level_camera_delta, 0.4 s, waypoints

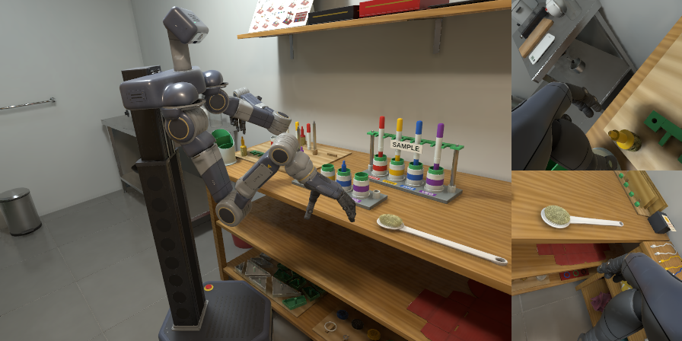R 163 471 830, 0 100 0, 100 0 -9, 96, tips 15 -12 123, 21 106 124, 4 106 125, -13 107 122, -28 104 102. L -118 443 1791, 0 100 0, 35 0 -94, 63, tips 15 -7 125, 23 -86 126, 6 -86 126, -10 -40 66, -22 -39 59. Base. Camera 602, -3 36 93, 100 9 0

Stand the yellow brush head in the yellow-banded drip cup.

R500500500500500500500 L499510501500500500489t500493500i500508500m500509500r500500500l500500500 B500500500
